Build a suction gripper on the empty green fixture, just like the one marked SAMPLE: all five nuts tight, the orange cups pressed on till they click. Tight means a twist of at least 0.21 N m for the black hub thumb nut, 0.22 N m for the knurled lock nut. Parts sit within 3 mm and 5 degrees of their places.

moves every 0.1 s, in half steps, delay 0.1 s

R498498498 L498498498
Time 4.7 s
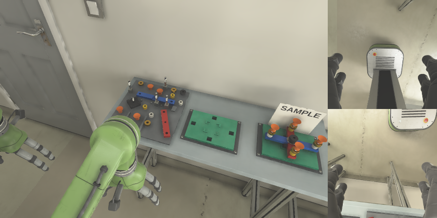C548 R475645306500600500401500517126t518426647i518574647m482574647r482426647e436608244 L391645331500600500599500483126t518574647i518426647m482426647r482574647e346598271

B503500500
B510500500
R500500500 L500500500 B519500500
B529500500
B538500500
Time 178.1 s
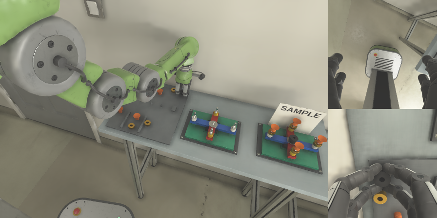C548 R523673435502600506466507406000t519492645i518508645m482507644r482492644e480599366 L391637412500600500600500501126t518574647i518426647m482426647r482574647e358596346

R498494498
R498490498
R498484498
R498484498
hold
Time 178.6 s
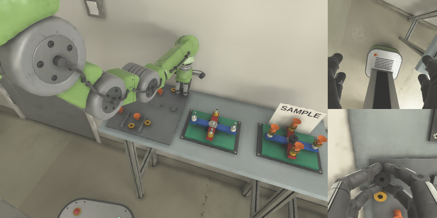C548 R523670435502600507466507406000t519492645i518508645m482507644r482492645e480599366 L391637412500600500600500501126t518574647i518426647m482426647r482574647e358596346

hold
hold
R505494485500488500500
R514488466500476500500
R527480440500460500500
R536474421500446500500
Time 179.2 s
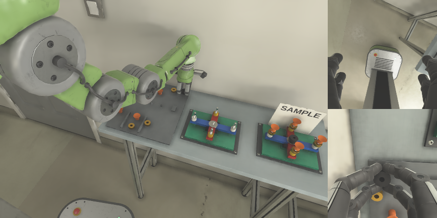C548 R525669431501600507477507403000t519492645i518508645m482507644r482492645e480601361 L391637412500600500600500501126t518574647i518426647m482426647r482574647e358596346

R545470406500436500500
R548468403500432500500
R548470399500430500500
R548470399498430502500
R548468399498430502500
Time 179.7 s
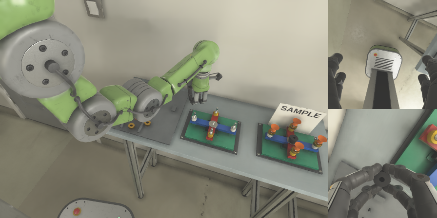C548 R536662409498600508528508404000t519492645i518508645m482507644r482492645e482602350 L391637412500600500600500501126t518574647i518426647m482426647r482574647e358596346

R548468401498430500500
R545476406498434500500
R539486416498440500500
R527506442498460500500
R511522471498480500500
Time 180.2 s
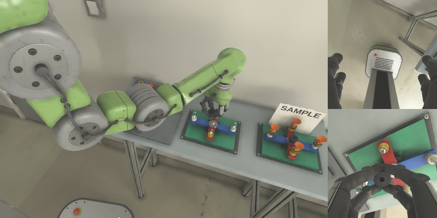C548 R548656385495600505576507436000t519492645i518508645m482507644r482492645e486598341 L391637412500600500600500501126t518574647i518426647m482426647r482574647e358596346

R504518490
hold
hold
hold
hold
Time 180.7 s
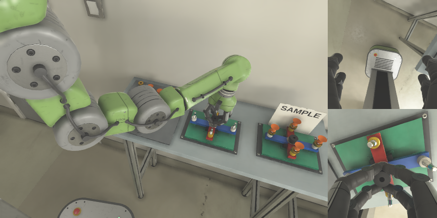C548 R550659382494600503582507443000t519492645i518508645m482507644r482492645e487599340 L391637412500600500600500501126t518574647i518426647m482426647r482574647e358596346

hold
R498500500
R498502502
R498504500
R498504500
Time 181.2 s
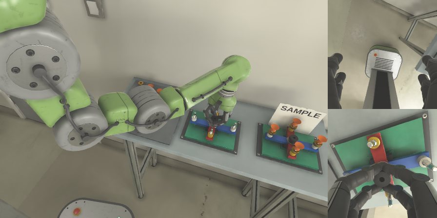C548 R550660382494600503582507443000t519492645i518508645m482507644r482492645e487599340 L391637412500600500600500501126t518574647i518426647m482426647r482574647e358596346

R498504498
R498506498
hold
hold
R498496500
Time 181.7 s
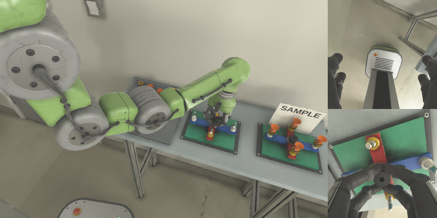C548 R550662382494600503582507443000t519492645i518508645m482507644r482492645e487600340 L391637412500600500600500501126t518574647i518426647m482426647r482574647e358596346

hold
hold
R496504497
R496508497
R496506499497500493500
R498500500492506488500
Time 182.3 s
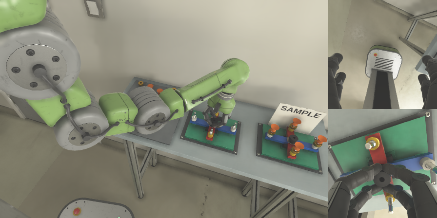C548 R550663382496600503582505443000t519492645i518508645m482507644r482492645e486600340 L391637412500600500600500501126t518574647i518426647m482426647r482574647e358596346

R496498499494544491500
R496498499496584497500
R498498498500606500500t499508497m500488495
R498498498500610500500
R498498498498610500500e502502502
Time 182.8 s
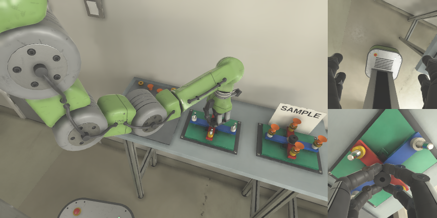C548 R549663382500600500536501407000t519492645i518508645m482507645r482493645e484602340 L391637412500600500600500501126t518574647i518426647m482426647r482574647e358596346

R498500498498610500500
R498500498500610500500
R498498498500610500500
R498498498500610500500
R498500498500610500500
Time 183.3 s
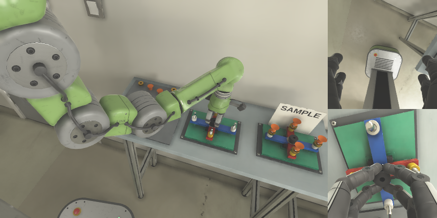C548 R549663382499600500443500418000t519493645i518508645m482507645r482493645e485604340 L391637412500600500600500501126t518574647i518426647m482426647r482574647e358596346

R498500498500610500500
R498498498500610500500
R498498498500610500500
R498500498500610500500
R498500498500610500500
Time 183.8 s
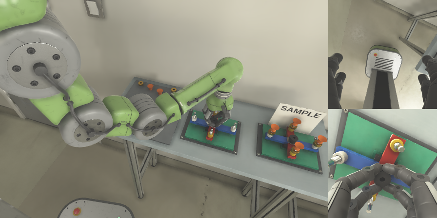C548 R549663382500600500401500511000t519493645i518508645m482508645r482493645e484607340 L391637412500600500600500501126t518574647i518426647m482426647r482574647e358596346

R498498498500612500500
R498498498500612500500
R498500498500610500500
R498500498500610500500
R498498498500610500500
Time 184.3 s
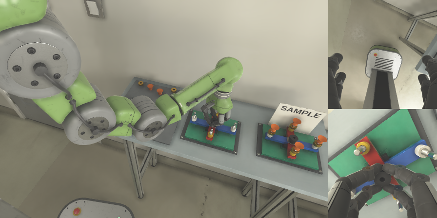C548 R549663382501600500446500584000t519493645i518508645m482508645r482493645e484609340 L391637412500600500600500501126t518574647i518426647m482426647r482574647e358596346

R498498498500610500500
R498500498500610500500
R498498498500610500500
R498498498500610500500
R498500498500610498500
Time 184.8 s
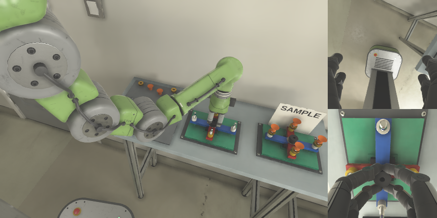C548 R549663382500600499549501587000t519493645i518508645m482508645r482493645e485610341 L391637412500600500600500501126t518574647i518426647m482426647r482574647e358596346

R498498498500612498500
R498498498500610498500
R498500498502604500500t499506497i500491496m500491496r500509496
R498500498502576500500t500502499i500497499m500497499r500503499
R498498498500544500500t500499500i500501500m500501500r500499500
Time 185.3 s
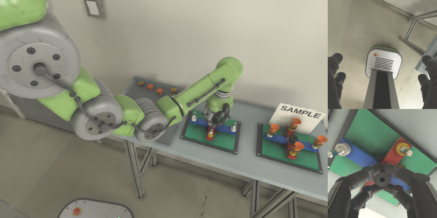C548 R549663382500600500599500516000t519492645i518508645m482508645r482492645e485611341 L391637412500600500600500501126t518574647i518426647m482426647r482574647e358596346

R498500498498524500500t500499500i500501500m500501500r500499500
R498500500500520500500t500498500i500502500m500502500r500499500
R498500500500520498500t500498500i500502500m500502500r500498500
R498498498500520498500t500494500i500506500m500505500r500495500
R498498498500520500500t499493501i500508501m500507501r500492501
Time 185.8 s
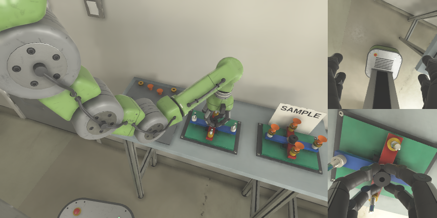C548 R550663382500600499600500496007t520488646i518511645m482511645r482490645e485612341 L391637412500600500600500501126t518574647i518426647m482426647r482574647e358596346

R498498500500520500500t499493501i500509502m500507501r500491502
R498498500500520500500t499497501m500504501r500495502e502508502
R498496500500520500500i500500501r500499501
R496494497500516500500t500501500
Re500514500
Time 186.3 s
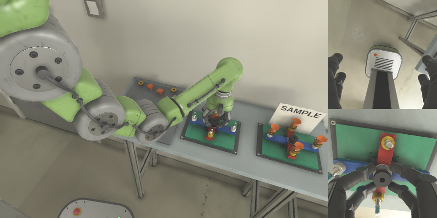C548 R550663382500600499598500480020t518482647i518519647m482517646r482482647e485613341 L391637412500600500600500501126t518574647i518426647m482426647r482574647e358597346

R494498497500502500500
R496498497
hold
R498498498500474500500
R498498498500430500500
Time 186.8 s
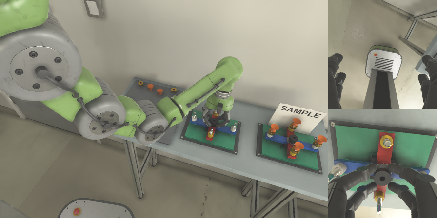C548 R549663381500600499598500479018t519483647i518517647m482517646r482483647e485613341 L391637412500600500600500501126t518574647i518426647m482426647r482574647e358597346

R496498497500398500500
R496498497500386500500
R498498500500384500500
R498498500500384500500
R498498498500384500500
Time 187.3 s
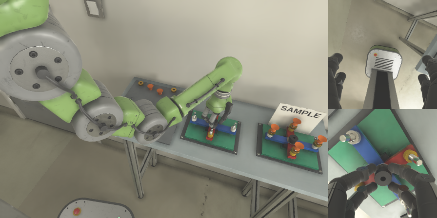C548 R549663381500600499569500573018t519483647i518517647m482517646r482483647e485613341 L391637412500600500600500501126t518574647i518426647m482426647r482574647e358597346

R498496498500386500500
R498498498500386500500
R496498499500384500500
R498498500500384500500
R498496498500384500500
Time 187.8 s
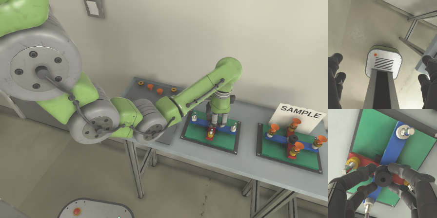C548 R549663381501600500483500599018t519483647i518517647m482517646r482483647e484612340 L391637412500600500600500501126t518574647i518426647m482426647r482574647e358597346

R498498498500384500500
R498498498500384500500
R498498500500384500500
R498498498500384500500
R498498498500384500500
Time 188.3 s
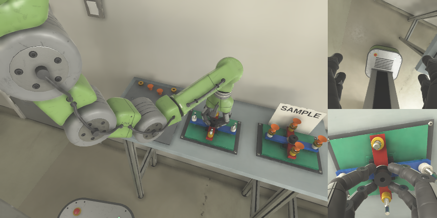C548 R549663381500600500403500526018t519483647i518517647m482517646r482483647e485610340 L391637412500600500600500501126t518574647i518426647m482426647r482574647e358597346

R498496498502384500500
R496498499502386500500
R496498499500386500500
R498498500500384498500
R498496498500384498500
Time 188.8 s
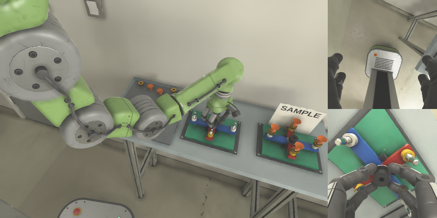C548 R549662382499600501428500431018t519483647i518517647m482517646r482483647e485607340 L391637412500600500600500501126t518574647i518426647m482426647r482574647e358597346

R498498498500384500500
R498498498500384500500
R498498500500384500500
R496498499500384500500
R498498500500386500500t500505500i500494500m500496500r500505500
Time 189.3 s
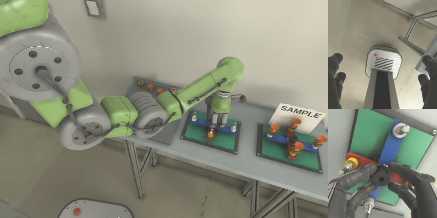C548 R549663382499600500513500401018t519483647i518517647m482517646r482483647e485605340 L391637412500600500600500501126t518574647i518426647m482426647r482574647e358597346

R498498498502386500500
R498496498502384500500t500505500i500494500m500495500r500505500
R498498498500384500500t500504500i500496500m500495500r500504500
R496498497500434500500t500503498i500494497m500495498r500506497
R496498497500520500500t500511495i500482492m500485493r500517492
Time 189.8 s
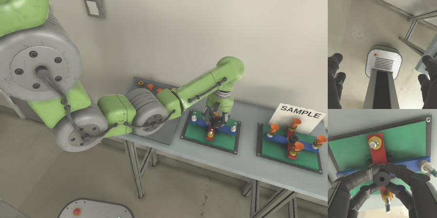C548 R549663382499600499591500459004t519490646i518511647m482511646r482489647e485602340 L391637412500600500600500501126t518574647i518426647m482426647r482574647e358597346

R498498498500588500500t500514493i500477488m500480489r500523488
R498496498500612500500t499515492i500477487m500479489r500522488
R498494498500614500500m500480489r500521488
R496494497500614498500t499514493i500479488m500481490r500521489
R498494498500616498500i500480490m500482491r500520490
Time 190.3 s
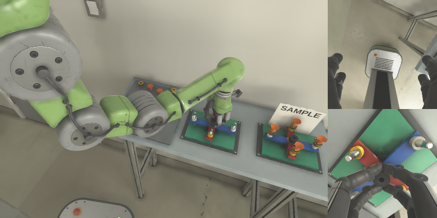C548 R549663381499600500524500403000t519494644i518506644m482507644r482493644e485605340 L391637412500600500600500501126t518574647i518426647m482426647r482574647e358597346

R498496500500616500500
R498496500500614500500t499510495i500482490
R498496498500614500500t499506497i500486492m500485493r500517492
R498496498500614500500t498504499i500489494m500489495r500514494
R498496498498614500500t498501500i500492496m500491497r500511496
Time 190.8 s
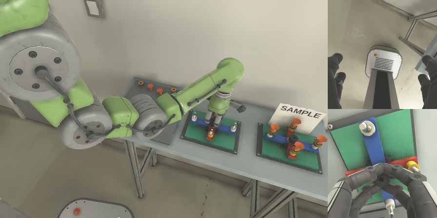C548 R549663381499600501437500422000t520498643i518504645m482507644r482493645e485607340 L391637412500600500600500501126t518574647i518426647m482426647r482574647e358597346

R498496498498616498500t498500501i500494498m500494498r500509497
R498496498498616498500t499498501i500496499m500496499r500507498
R500498498500614500500t499497501i500497499m500498499r500505498
R500498498500614500500i500498499m500499500r500504499
R498498498500614500500t499497501i500499499m500499500r500503499
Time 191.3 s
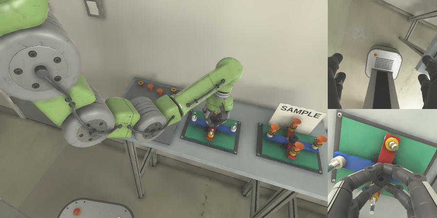C548 R549663382500600501403500523000t520496644i518506646m482509646r482492646e484610340 L391637412500600500600500501126t518574647i518426647m482426647r482574647e358597346

R498498498500616500500t499496501i500500499m500499500r500502499
R499498496500616500500t499496502m500500499
R499498496498614500500m500501500r500501500
R497500495498614502500i500501500
R496500497500614500500
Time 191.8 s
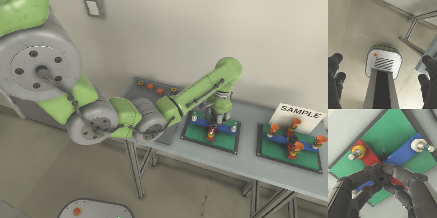C548 R549663382501600500468500595000t520495645i518507646m482510646r482492646e484612340 L391637412500600500600500501126t518574647i518426647m482426647r482574647e358597346

R497500495500616500500
R497498495500616500500t499496501
R497498495500616500500
R498500498500614500500r500499500
R496500497500614500500
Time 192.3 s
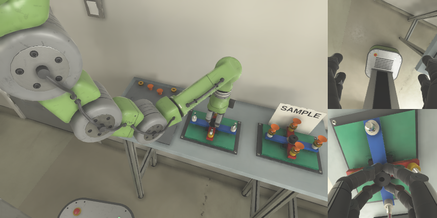C548 R549663382501600499557500582000t520494645i518508646m482510646r482492646e485613341 L391637412500600500600500501126t518574647i518426647m482426647r482574647e358597346

R496500497502614500500t499498501i500499500r500500499
R496500497502616500500t499497501i500500501
R497498495500616500500t499494501i500503500m500503500r500496500
R496498497500590500500t499491502i500508501m500506501r500493501
R496498497500546500500t499490502i500509501m500506501r500492501
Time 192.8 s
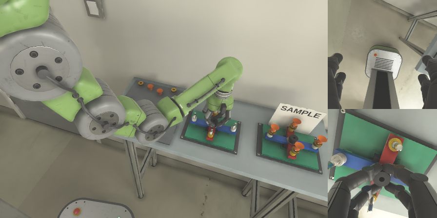C548 R550663382500600499599500490003t520490645i518510646m482513646r482490646e485613341 L391637412500600500600500501126t518574647i518426647m482426647r482574647e358597346

Rt499491501i500509500r500492501
Rt499493501i500504500r500493501
Rt499498500r500497500
Rt500501500r500499500
R498500500500492500500r500501500
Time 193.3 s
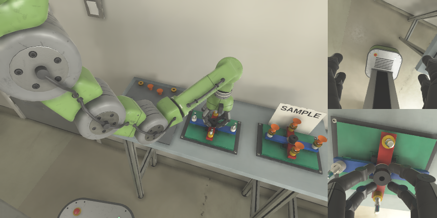C548 R549663381500600499599500484021t518481647i518518647m482516647r482482647e485613341 L391637412500600500600500501126t518574647i518426647m482426647r482574647e358597346

R498500498500456500500i500499500
R498498498500414500500
R496496497500390500500
R496496499500384500500
R498498500500384500500
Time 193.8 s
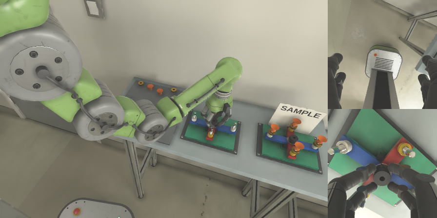C548 R549663381500600499590500544018t519483647i518517647m482516647r482483647e485613341 L391637412500600500600500501126t518574647i518426647m482426647r482574647e358597346

R498498498500386500500
R498498498500386500500
R498498498500386500500
R498498500500386500500
R498498500500386500500
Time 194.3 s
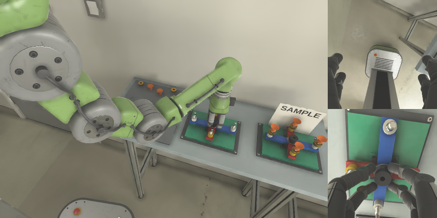C548 R549663381501600500500500600018t519483647i518517647m482516647r482483647e484612340 L391637412500600500600500501126t518574647i518426647m482426647r482574647e358597346

R496498499500386500500
R498498498500386500500
R498498498500386500500
R498496498500384500500
R496498497500384500500
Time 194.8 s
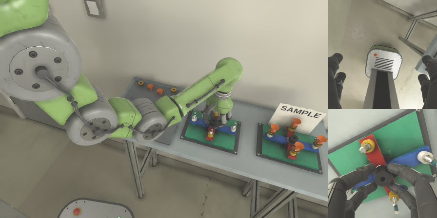C548 R550663382501600501420500560018t519483647i518517647m482516647r482483647e484611340 L391637412500600500600500501126t518574647i518426647m482426647r482574647e358597346

R496498497500386500500
R498498500500386500500
R498498500500386500500
R498498500500386500500
R498498498500386500500
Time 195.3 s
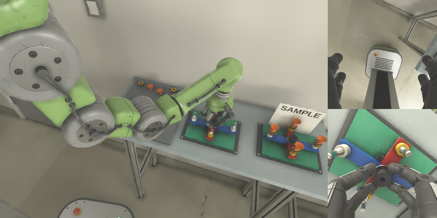C548 R549663382500600500407500463018t519483647i518517647m482516647r482483647e485609340 L391637412500600500600500501126t518574647i518426647m482426647r482574647e358597346

R498496498502386500500
R498496498502386500500
R498498500500386498500
R496498499500384498500
R496498499500384500500
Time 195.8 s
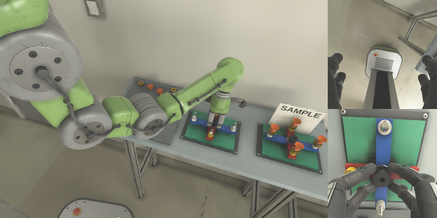C548 R549663382499600500493500400018t519483647i518517647m482516647r482483647e485606340 L391637412500600500600500501126t518574647i518426647m482426647r482574647e358597346

R498498498500386500500t500503500i500497500m500497500r500503500
R498498498500386500500t500505500i500495500m500494500r500505500
R498498498500386500500t500505500i500494500r500505500
R498496500500386500500t500505500i500495500m500495500r500505500
R496498499500400500500t500506497i500491496m500491496r500509496
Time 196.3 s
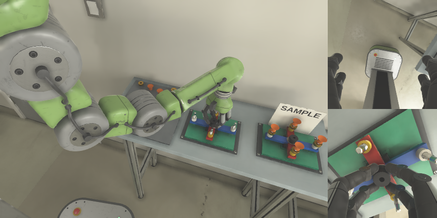C548 R549663382499600499575500434008t519488647i518512647m482511647r482487647e485603340 L391637412500600500600500501126t518574647i518426647m482426647r482574647e358597346

R498498500500476500500t500513494i500480490m500480490r500521490
R498498498500560500500t500516491i500475485m500475485r500525485
R498496498502606500500t499514493i500479488m500478488r500521489
R498496500502614500500t499514493i500480489
R496494499500614500500t499514493i500479489m500478488r500521489
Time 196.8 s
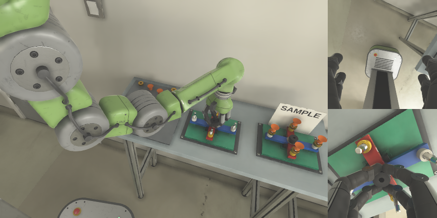C548 R549664382499600500561500420000t520494644i518506644m482506644r482493644e485603340 L391637412500600500600500501126t518574647i518426647m482426647r482574647e358597346

R496494499500614498500
R498494500500616498500t499511495i500481490
R498496500500616500500t498507497i500484492m500481491r500519491
R500496500500614500500t498505498i500487494m500485493r500516493
R498496498500614500500t498503498i500490495m500488494r500514494
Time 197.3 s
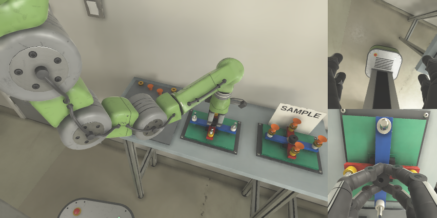C548 R549663382499600501464500407000t520498643i518504644m482506645r482492645e485606340 L391637412500600500600500501126t518574647i518426647m482426647r482574647e358597346

R498496498500614500500t499502500i500493497m500491496r500511496
R498498498498616500500t499500500i500496498m500494497r500508497
R498498498498616500500t499499501i500498499m500495498r500506498
R500498498500614500500t498498501i500499500m500496499r500505499
R500498498500614500500t498497501i500499500m500497499r500503499
